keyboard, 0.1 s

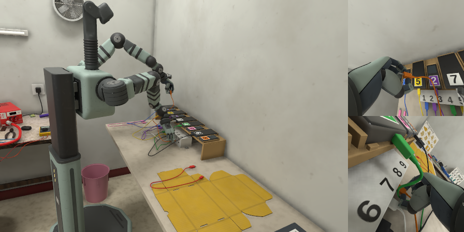R 31 625 1281, 13 99 -5, 38 -9 -92, 5, tips 13 27 90, 15 51 93, 5 38 52, -8 36 47. L 4 376 1503, 18 98 -11, -50 0 -87, 2, tips 12 -28 90, 16 -48 92, 5 -38 52, -8 -37 47. Base. Camera 647, 3 33 94, 100 -8 0

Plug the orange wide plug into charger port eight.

R> d1 w1 i1 j1 x5 L> x2
